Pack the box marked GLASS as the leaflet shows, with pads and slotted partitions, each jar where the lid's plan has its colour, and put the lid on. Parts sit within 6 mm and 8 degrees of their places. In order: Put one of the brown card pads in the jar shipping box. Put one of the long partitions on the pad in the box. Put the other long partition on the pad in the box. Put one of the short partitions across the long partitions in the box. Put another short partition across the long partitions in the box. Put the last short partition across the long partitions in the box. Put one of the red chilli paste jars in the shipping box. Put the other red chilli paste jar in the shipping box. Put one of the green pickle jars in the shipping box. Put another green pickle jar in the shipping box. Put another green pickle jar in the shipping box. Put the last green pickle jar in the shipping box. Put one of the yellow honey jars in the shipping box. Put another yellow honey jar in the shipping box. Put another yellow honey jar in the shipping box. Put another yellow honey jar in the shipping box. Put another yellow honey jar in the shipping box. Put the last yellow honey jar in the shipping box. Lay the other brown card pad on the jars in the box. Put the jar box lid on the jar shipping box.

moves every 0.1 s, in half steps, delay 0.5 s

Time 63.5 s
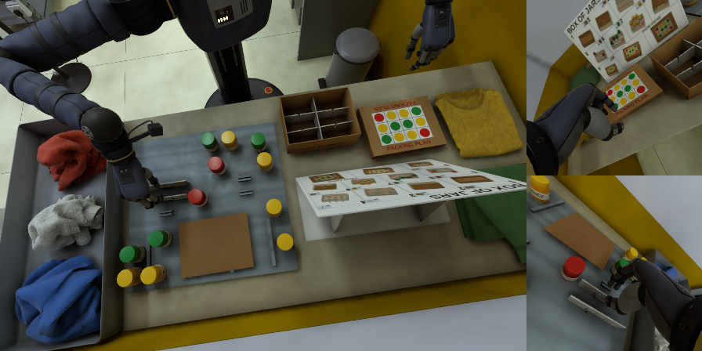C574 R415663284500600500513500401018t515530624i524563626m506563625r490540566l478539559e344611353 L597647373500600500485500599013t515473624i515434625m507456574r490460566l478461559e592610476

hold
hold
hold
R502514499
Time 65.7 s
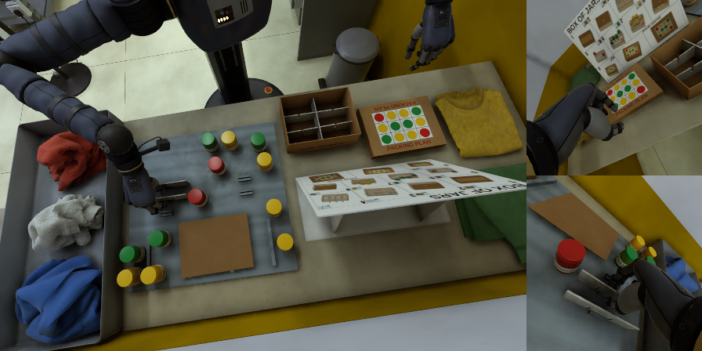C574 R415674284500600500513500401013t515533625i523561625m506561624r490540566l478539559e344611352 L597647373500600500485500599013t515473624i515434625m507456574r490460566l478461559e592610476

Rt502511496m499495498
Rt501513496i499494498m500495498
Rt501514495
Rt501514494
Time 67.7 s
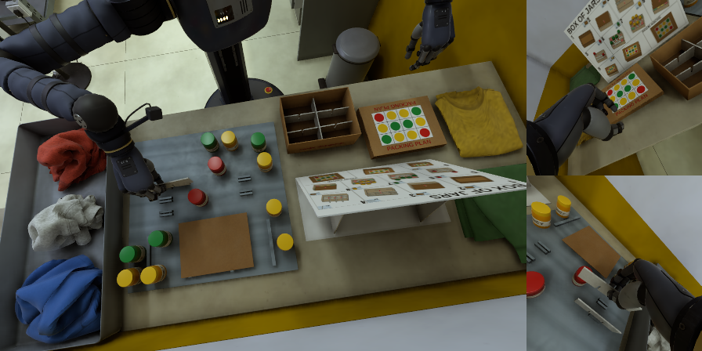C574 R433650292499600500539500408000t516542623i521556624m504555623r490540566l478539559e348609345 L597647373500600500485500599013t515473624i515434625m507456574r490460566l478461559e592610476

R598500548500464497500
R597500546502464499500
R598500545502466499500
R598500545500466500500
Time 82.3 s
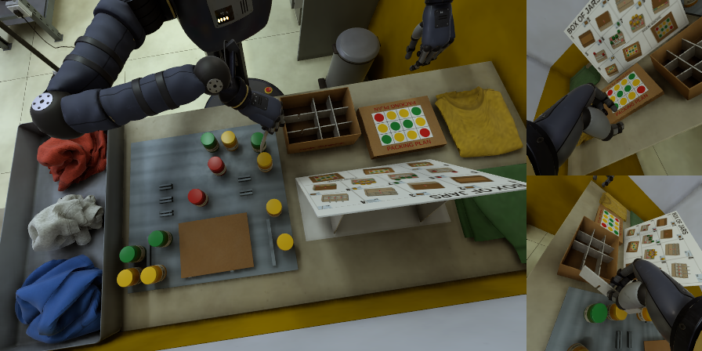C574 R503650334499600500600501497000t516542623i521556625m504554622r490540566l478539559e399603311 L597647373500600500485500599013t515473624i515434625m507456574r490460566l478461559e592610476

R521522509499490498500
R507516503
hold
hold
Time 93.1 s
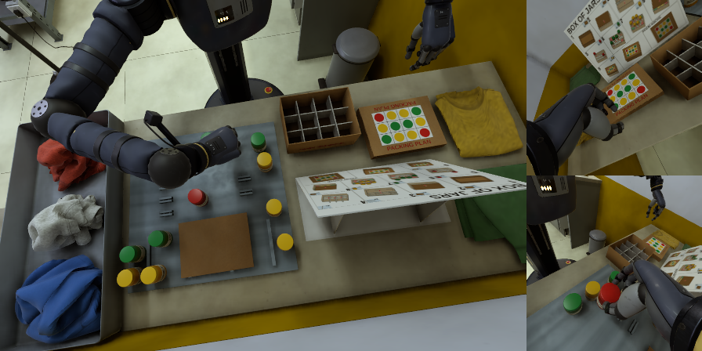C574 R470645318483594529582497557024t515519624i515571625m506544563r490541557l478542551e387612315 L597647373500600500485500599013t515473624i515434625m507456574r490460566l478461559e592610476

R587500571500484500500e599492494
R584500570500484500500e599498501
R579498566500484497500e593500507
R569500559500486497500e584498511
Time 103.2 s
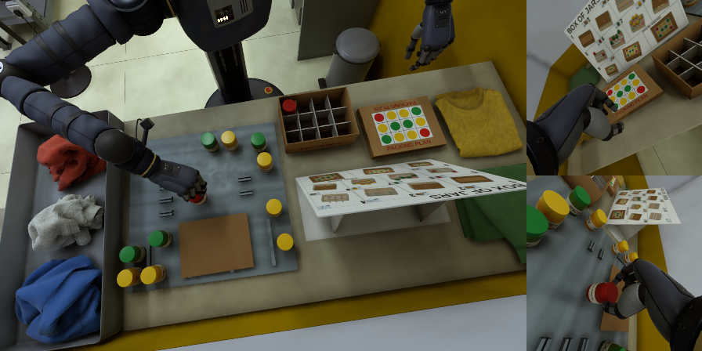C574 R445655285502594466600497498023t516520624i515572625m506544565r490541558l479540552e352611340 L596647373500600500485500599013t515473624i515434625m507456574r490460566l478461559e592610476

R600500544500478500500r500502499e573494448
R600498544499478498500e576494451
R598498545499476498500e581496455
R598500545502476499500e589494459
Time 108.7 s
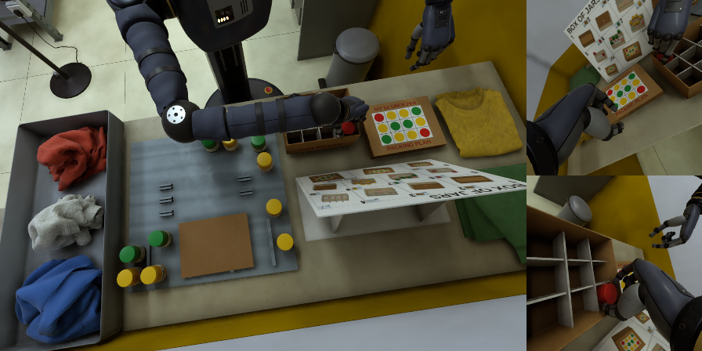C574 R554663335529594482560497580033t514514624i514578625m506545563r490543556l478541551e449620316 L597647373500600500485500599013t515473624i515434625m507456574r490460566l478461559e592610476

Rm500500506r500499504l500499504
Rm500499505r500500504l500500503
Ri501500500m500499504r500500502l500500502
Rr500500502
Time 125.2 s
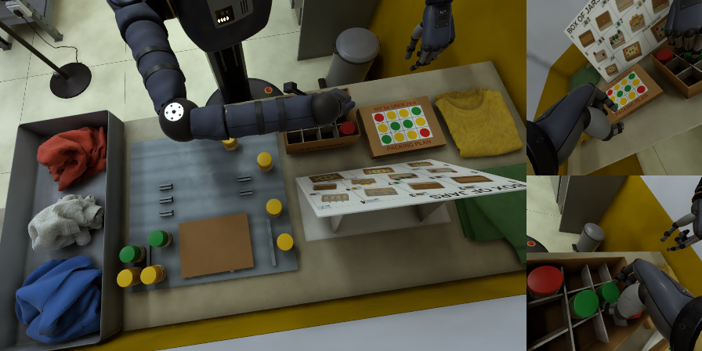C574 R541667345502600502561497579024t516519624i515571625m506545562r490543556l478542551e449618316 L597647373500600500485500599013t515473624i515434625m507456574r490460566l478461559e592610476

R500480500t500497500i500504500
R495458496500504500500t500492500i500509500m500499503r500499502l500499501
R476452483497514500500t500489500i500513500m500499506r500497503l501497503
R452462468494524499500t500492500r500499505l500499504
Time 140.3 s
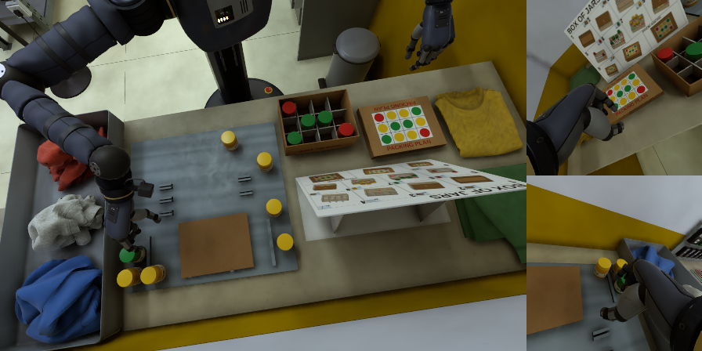C574 R411660254521596480453492412043t515507625i515586625m507544574r490540566l478539560e352612340 L597647373500600500485500599013t515473624i515434625m507456574r490460566l478461559e592610476

R495500496500502500500
R500500500
hold
hold
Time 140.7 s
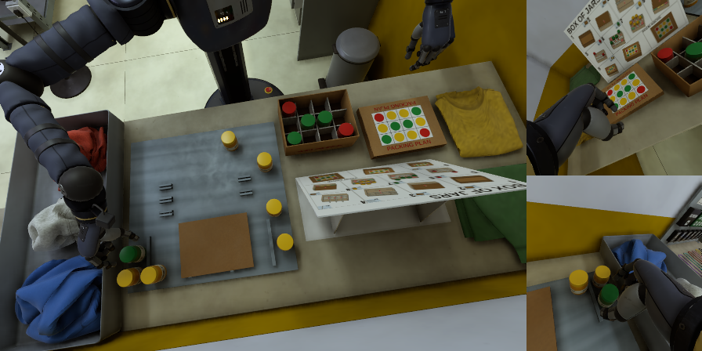C574 R398660245525594477439497421043t515507625i515586625m507544574r490540566l478539560e352611341 L597647373500600500485500599013t515473624i515434625m507456574r490460566l478461559e592610476

R500514500t500508500i500492500
R502530499t500511500i500488500
R502536499t500511500i500488500
R500530500t500510500i500489500
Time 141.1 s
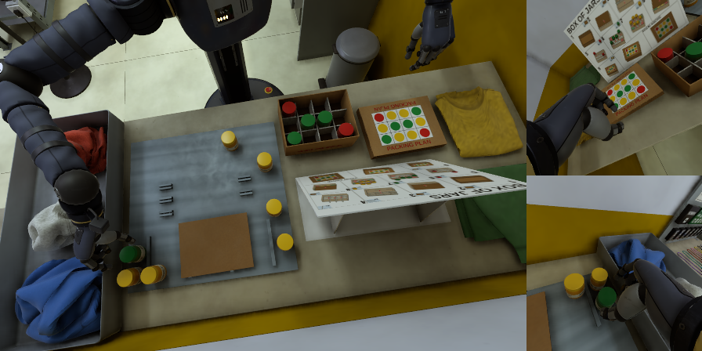C574 R398660245525594477438497421043t515507625i515586625m507544574r490540566l478539560e352611340 L597647373500600500485500599013t515473624i515434625m507456574r490460566l478461559e592609476

R500516500t500508500i500494500
Rt500498500i500498500
Rt500503499i501493499m500500499r500500499l501500499
Rt501508498i502487497m500500497r500500497l501500497
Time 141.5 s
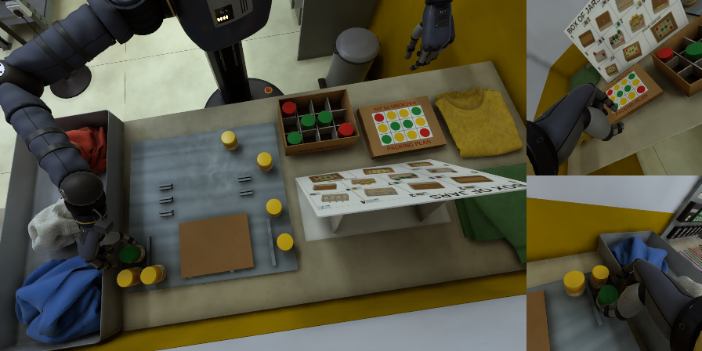C574 R398665244525594477438497421029t515516625i515576626m507544574r490540566l478539560e352612340 L597647373500600500485500599013t515473624i515434625m507456574r490460566l478461559e592609476

Rt501512498i502486497
Rt501515497i502484496m500500497r500500497l501500497
R500500500m500500497r500500497l501500497
Rm500500497
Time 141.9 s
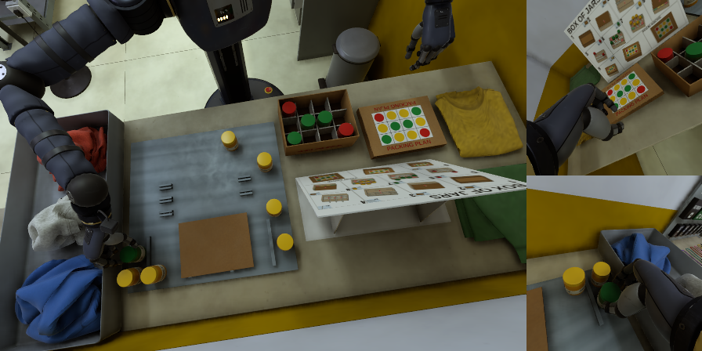C574 R398667244525594476438497421025t515519625i515573626m507543573r490540565l479539559e352612340 L597647373500600500485500599013t515473624i515434625m507456574r490460566l478461559e592609476

R500496500m500500497r500500497l500500498
R500478500500496500500m500500497r500500497l500500498
R501454502500490500500
R510428507500482500500m500500497r500501498l500501498
R523412515500476500500
R543420533500474500500
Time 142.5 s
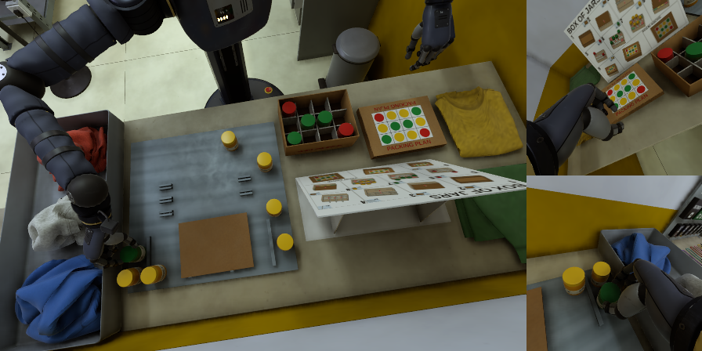C574 R398667244525594477438497421023t515519624i515571625m507544568r490540560l479539555e352612340 L597647373500600500485500599013t515473624i515434625m507456574r490460566l478461559e592609476

R564440548500472500500m500501498r499501499l500501499
R578466558500472500500
R585486560500474500500
R587498563500476500500r500501499l500501499
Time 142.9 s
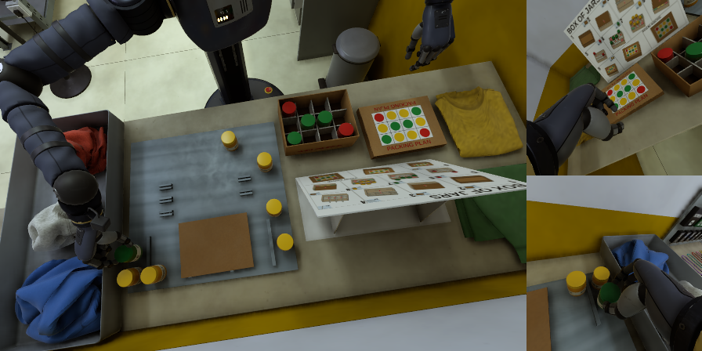C574 R399656245527594479446497416023t515519624i515571625m507544565r490541558l479540552e350610342 L597647373500600500485500599013t515473624i515434625m507456574r490460566l478461559e592609476

R587500563502476499500
R587500563502476499500
R587500563500478500500e517494478 Le500502500
R587498563500478500500e523492477
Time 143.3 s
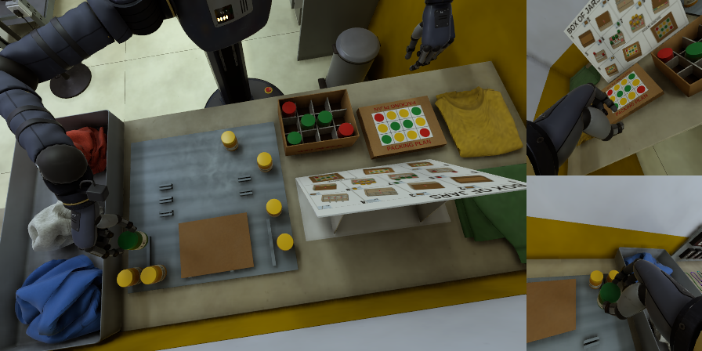C574 R416645258531594486467496406024t515519624i515571625m507545563r490542557l478541551e350609343 L597647373500600500485500599013t515473624i515434625m507456574r490460566l478461559e592609476

R588496562502476499500e525494470
R587500563502476499500e528498468
R587500563500478500500e539492462
R587500563500478500500
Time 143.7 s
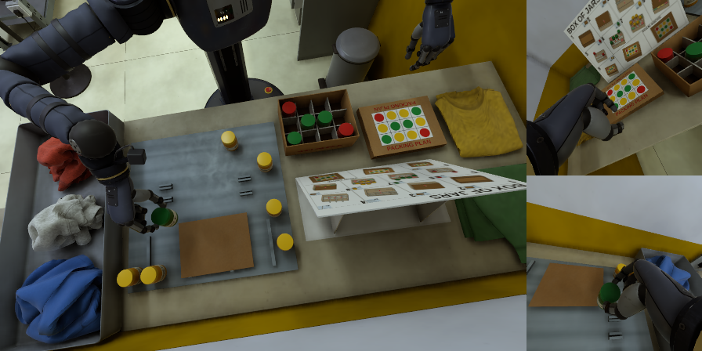C574 R433645270533594491482497402024t515519624i515571625m507545563r490542556l478542551e352609340 L597647373500600500485500599013t515473624i515434625m507456574r490460566l478461559e592609476

R587498563502476499500
R588500565502476499500
R587500563500476500500
R587498563500476500500
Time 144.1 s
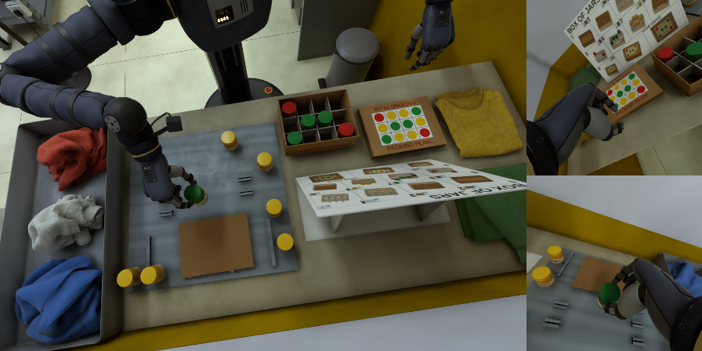C574 R452645284534594496499497400024t515519624i515571625m507545563r490542556l478542551e359608332 L597647373500600500485500599013t515473624i515434625m507456574r490460566l478461559e592610476

R587498563502478499500e579490459
R587500563502478499500e581488462
R587500563500476500500e586492466
R587498563499476498500e590498471
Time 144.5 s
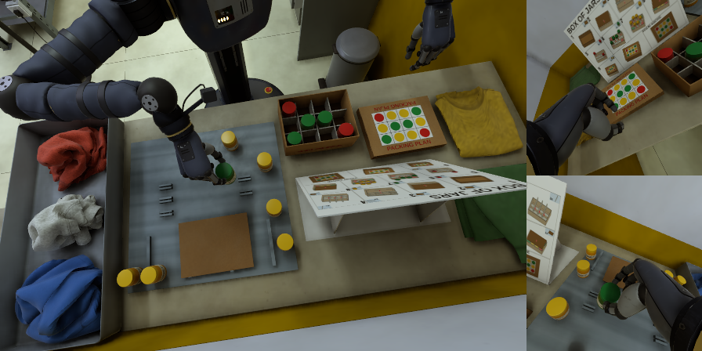C574 R471645298534594503516497401024t515519624i515571625m507545563r490542556l478542551e371607323 L597647373500600500485500599013t515473624i515434625m507456574r490460566l478461559e592610476

R587498563499478498500e593496476
R587500563502478499500e592494481
R587500563502478499500e598494489
R587498563500476500500e597494495
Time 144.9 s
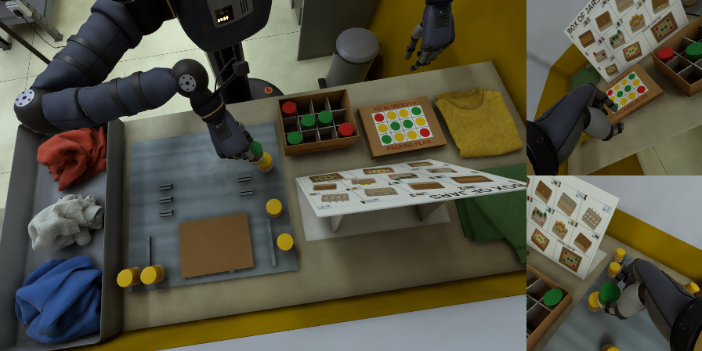C574 R493645314532594510535497406024t515519624i515571625m507545563r490542556l478542551e389605314 L597647373500600500485500599013t515473624i515434625m507456574r490460566l478461559e592610476

R587498563500476500500
R587498563499478498500
R588498565500478497500
R588498565500476497500e592498518
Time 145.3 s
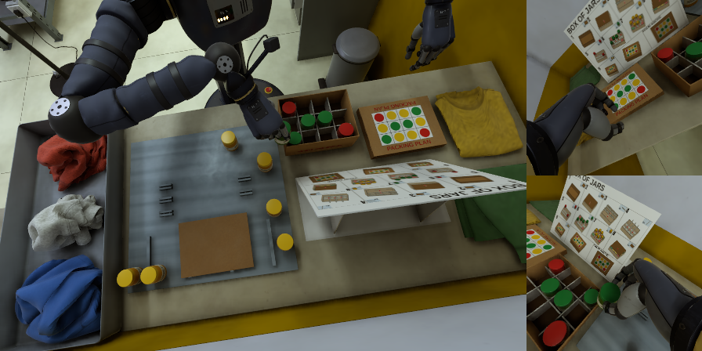C574 R510645327531594514549497413024t515519624i515571625m507545563r490542556l478542551e410604310 L597647373500600500485500599013t515473624i515434625m507456574r490460566l478461559e592610476

R584498563500478500500e588492523
R579498559500480500500e579498525
R572502552500482497500e571502528
R549510534500486497500e546508519
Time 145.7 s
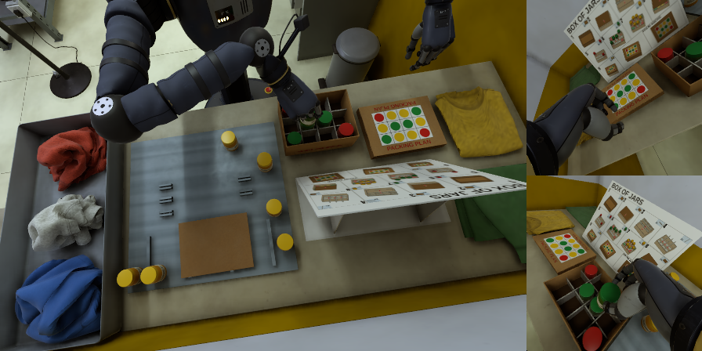C574 R529645341528594519563497422024t515519624i515571625m507545563r490542556l478542551e431605311 L597647373500600500485500599013t515473624i515434625m507456574r490460566l478461559e592610476

R524518517
R506514505500498500500
hold
R500500500
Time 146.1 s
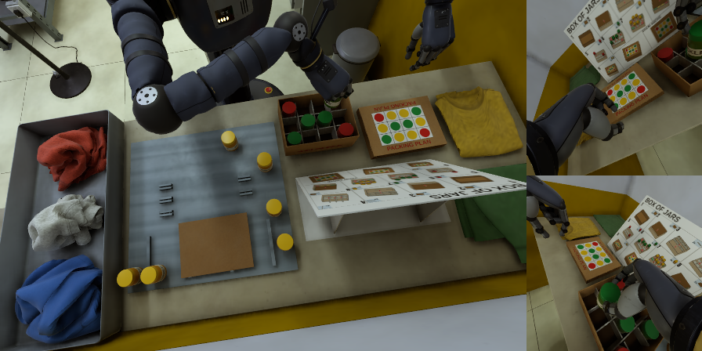C574 R547645354524594524575498434024t515519624i515571625m507545563r490542556l478542551e449604316 L597647373500600500485500599013t515473624i515434625m507456574r490460566l478461559e592610476

hold
Rt502515497i501485497r500501500
hold
hold
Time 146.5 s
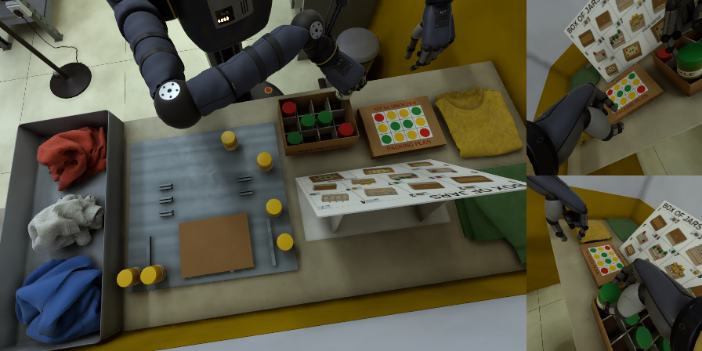C574 R552648358523594525578497438024t515519624i515571625m507545563r490542556l478542551e453605318 L597647373500600500485500599013t515473624i515434625m507456574r490460566l478461559e592610476

R490508497
R485522493500498497500
R489542495
R496558498
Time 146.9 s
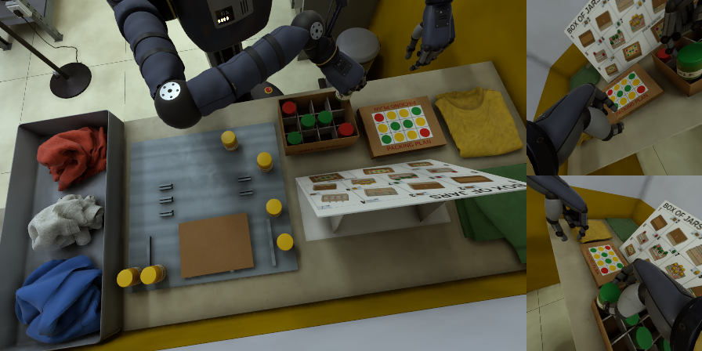C574 R552648358523594525578497438024t516519624i514571625m507545563r490543556l478542551e453606318 L597647373500600500485500599013t515473624i515434625m507456574r490460566l478461559e592610476

R498558501
R500548500
R500538500
R500530500e501512502
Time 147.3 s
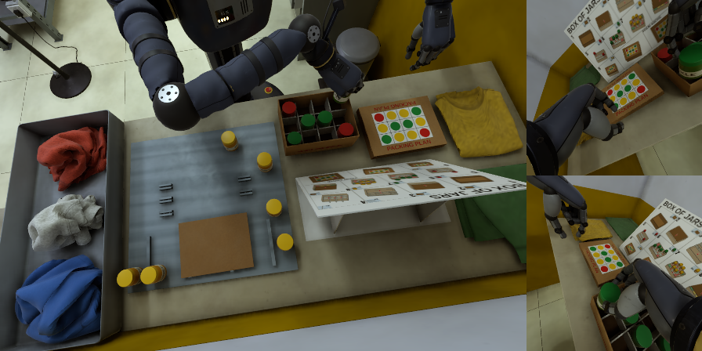C574 R550653357524594525579497438024t516519624i514571625m507545563r490543556l478542551e450609316 L597647373500600500485500599013t515473624i515434625m507456574r490460566l478461559e592610476

R498516501t500514497
R498504501
hold
hold
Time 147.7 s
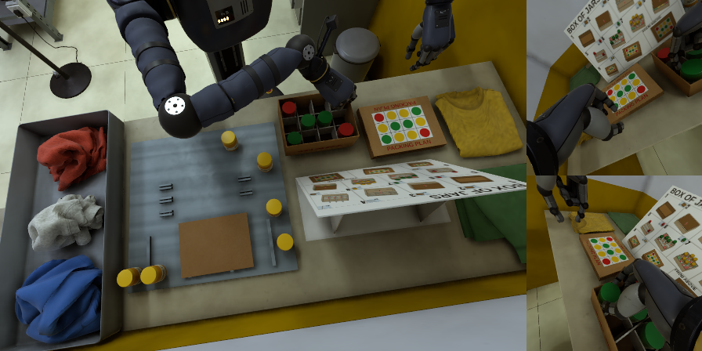C574 R550664357524594525579497438024t516519624i514571625m507545563r490543556l478542551e450617317 L597647373500600500485500599013t515473624i515434625m507456574r490460566l478461559e592610476

hold
R500500500t500507499i501492499
Rt500501500i500500501
Rt500499500i500502500
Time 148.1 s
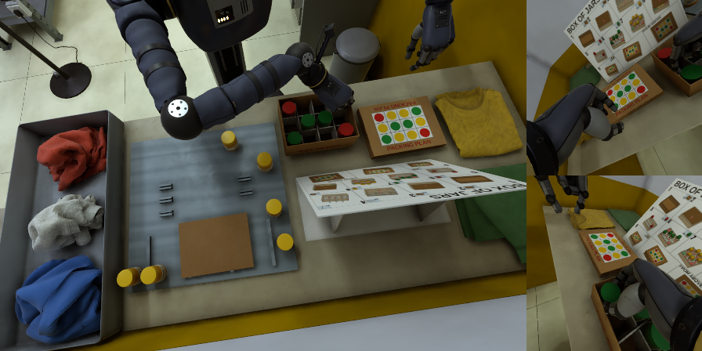C574 R550667357524594525579496438024t515519624i514571625m507545563r490543556l478542551e450617317 L597647373500600500485500599013t515473624i515434625m507456574r490460566l478461559e592610476

R498500501t500497500i500502500
Rt500496500i500503499
Ri500503500
Rt501495500i500503500
Ri500504500
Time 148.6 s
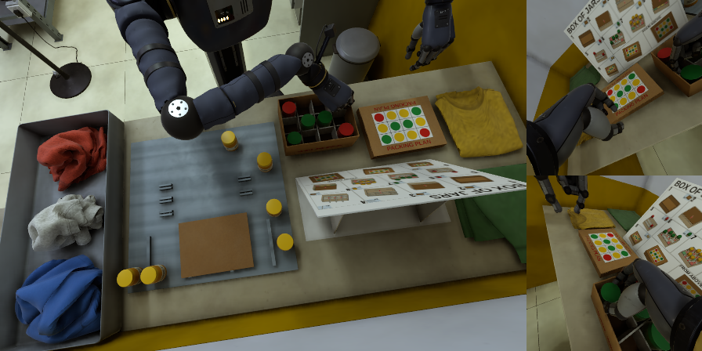C574 R550667357524594525579497438025t515519624i514573626m507545563r490543556l478542551e450617317 L597647373500600500485500599013t515473624i515434625m507456574r490460566l478461559e592610476

Rt501494500
Rt502494500i500504500
Rt502493500i500505500
hold
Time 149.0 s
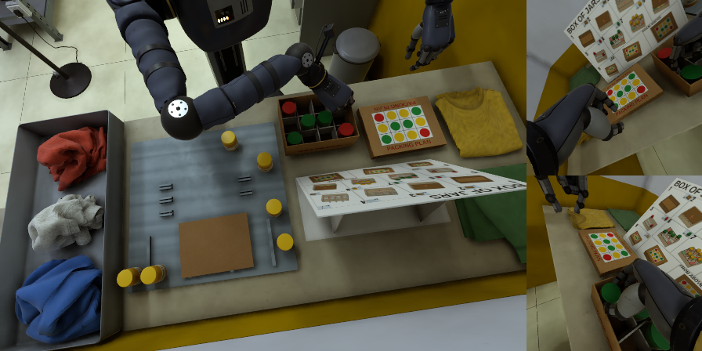C574 R550667357524594525579496438027t514518624i514574626m507545563r490543556l478542551e450617317 L597647373500600500485500599013t515473624i515434625m507456574r490460566l478461559e592610476

Rt502492500i500506500
R501500502
R501494502t503492501i500506500
R500480503t503492501i500507500
R500470503
R501470502t503495500
R501480502t501503500i501498500m499499512r500497510l501497509
R500490500t500511499i502490499m500499510r500497508l501498508
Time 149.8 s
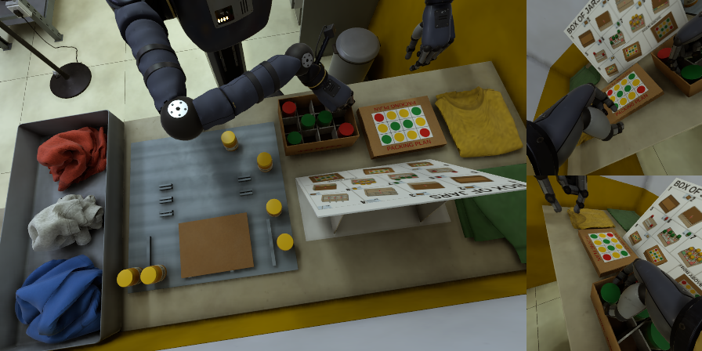C574 R550667357524594525579496438029t514516624i514575625m507545563r490543556l478542551e450617317 L597647373500600500485500599013t515473624i515434625m507456574r490460566l478461559e592610476

Rt499518498i502484498m500500505r500499504l501499504
Rt499501500i500500501m500500503r500500503l500500503
Rt499497501r500500502l500500502
Ri499508501l500500502
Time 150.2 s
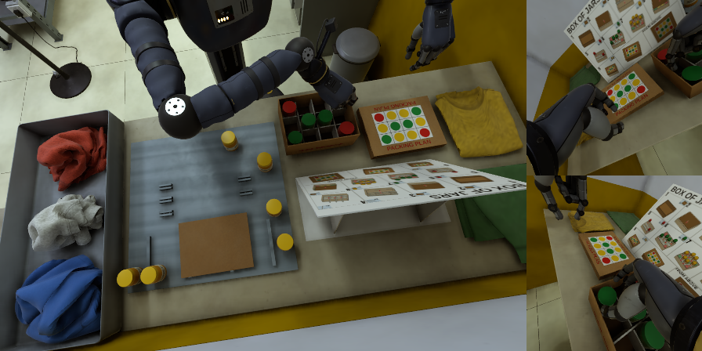C574 R550661357524594525579496438038t517510624i514581625m507544565r490542558l478541552e450614316 L597647373500600500485500599013t515473624i515434625m507456574r490460566l478461559e592610476

Rr500500501
hold
hold
R490486493498498501500t500493500i500507500
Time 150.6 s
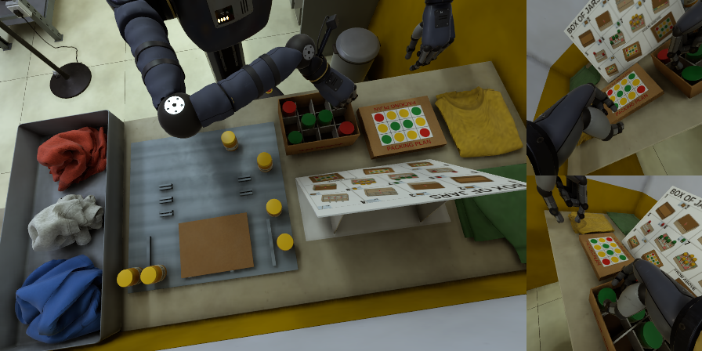C574 R550661357524594525579497438022t516521624i516572625m506543572r490540564l479539558e450614316 L597647373500600500485500599013t515473624i515434625m507456574r490460566l478461559e592610476

R477476482497494502500t500490500i500509500
R453484462492488503500i500508500e448474478
R433498447489482505500
R422502438487480506500
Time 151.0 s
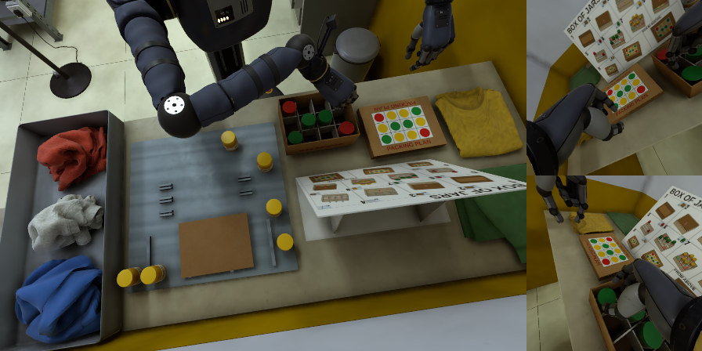C574 R550661357524594525579497438029t515516625i515577625m506543574r490540566l479539559e450614316 L597647373500600500485500599013t515473624i515434625m507456574r490460566l478461559e592610476

R418504436487478506500
R418504433486478505500e399482486
R418504433486478505500e405480494
R418502436487478506500e407482500
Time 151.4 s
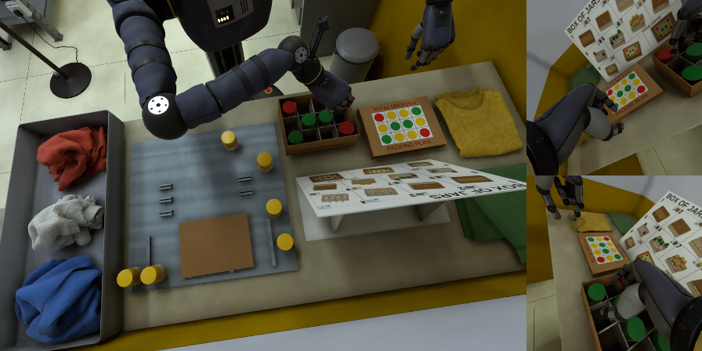C574 R539658348519596521585495447043t515507625i515586625m506543574r490540566l479539559e440610312 L597647373500600500485500599013t515473624i515434625m507456574r490460566l478461559e592610476

R418504436487478506500
R419506435487480506500
R419504435485480506500
R424502438486480505500
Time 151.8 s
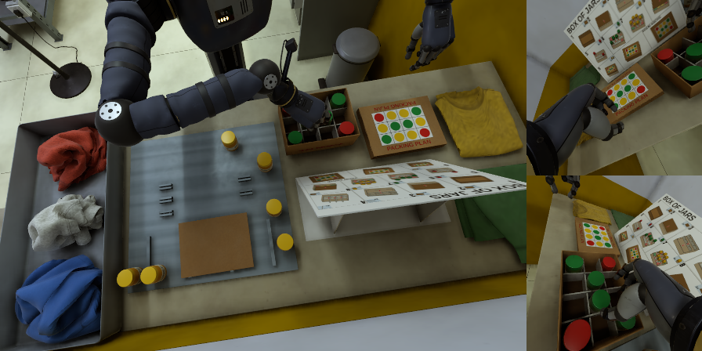C574 R520659333512598514592494462044t515506625i515586625m506543574r490540566l479539559e418606309 L597647373500600500485500599013t515473624i515434625m507456574r490460566l478461559e592610476

R432504445489482505500e437494518
R448504458492486506500
R466502473495490503500
R484500487497494502500
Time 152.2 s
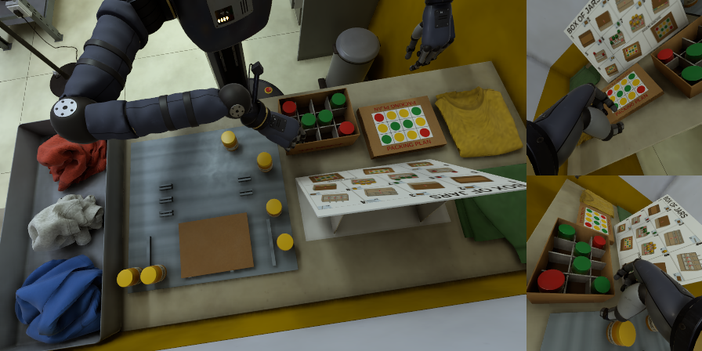C574 R505660320507600506597495475044t515506625i515586625m506543574r490540566l479539559e398605311 L597647373500600500485500599013t515473624i515434625m507456574r490460566l478461559e592610476

hold
hold
hold
R500500500
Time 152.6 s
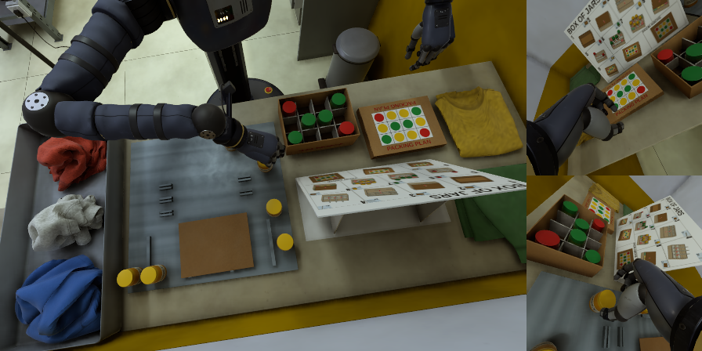C574 R493661311504600500599496486044t515506625i515586625m506543574r490540566l479539559e387604315 L597647373500600500485500599013t515473624i515434625m507456574r490460566l478461559e592610476

hold
hold
R500514500t500507500i500491500
R500528500t500510500i500488500
R500530500t500510500i500488500
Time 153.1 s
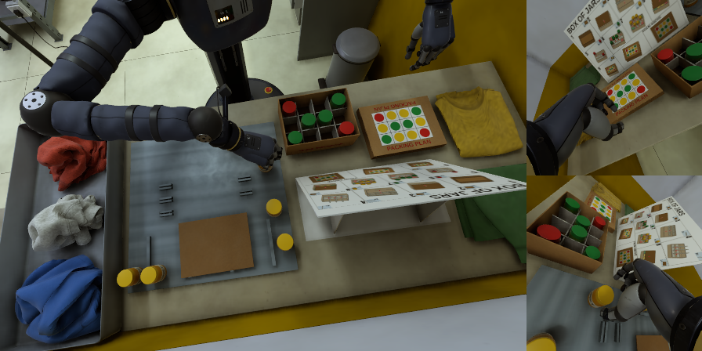C574 R492661310503600500599497487044t515506625i515586625m506543574r490540566l479539559e387604315 L597647373500600500485500599013t515473624i515434625m507456574r490460566l478461559e592610476

R499526498t500509500i500493500
R500514500t500509500i500495500
R500506500t500500499i500499500
Rt501501499i501494499m500500499r500500499
Rt501507498i502489498m500500497r500500497l500500497
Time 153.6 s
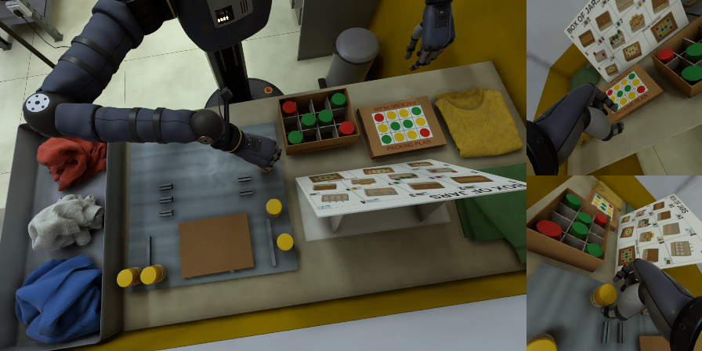C574 R492665310503600500599497487030t515515625i515576625m506543574r490540566l479539559e387607315 L597647373500600500485500599013t515473624i515434625m507456574r490460566l478461559e592610476

Rt501512498i502486497
Rm500500497r500500497l501500497
Rt501514498i501486497m500500497r500500497l501501498
Rm500500497l501501498
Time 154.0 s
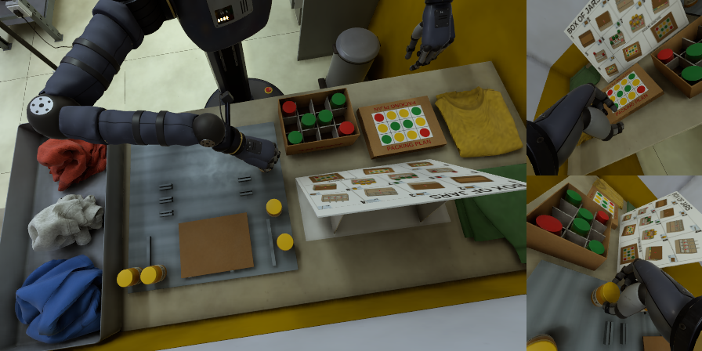C574 R492667310503600500599497487025t515518624i515573625m506543573r490540566l479539559e388607314 L597647373500600500485500599013t515473624i515434625m507456574r490460566l478461559e592610476

R500496500500502500500m500500497r500500497l500500498
R500480500500504500500m500500497r500500497l500500498
R500460500500506500500
R507438503500508500500m500500497r500501497l500501498
R517424510500512500500e516460498
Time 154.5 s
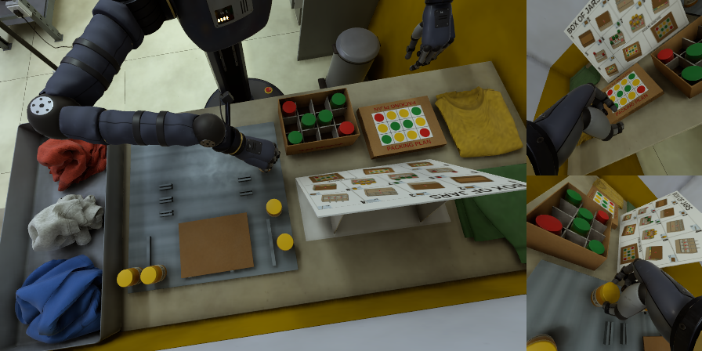C574 R492667310503600500599497487023t515519624i515571625m506543569r490540561l479540555e388607314 L597647373500600500485500599013t515473624i515434625m507456574r490460566l478461559e592610476

R536424519500516500500e534456493
R556434527500518500500m500501498r499501499l500501499e555460488
R572456535500516500500e578462486
R582476540500514500500
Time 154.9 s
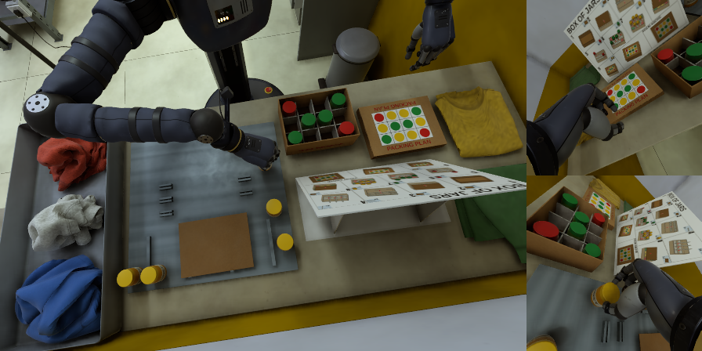C574 R493659310503600500598497483023t515519624i515571625m506543566r490540558l479540553e387604315 L597647373500600500485500599013t515473624i515434625m507456574r490460566l478461559e592610476

R586490542500514500500m500501500r500502499
R585496543500514500500
R577500539500512500500
R565502532499510498500e578490506
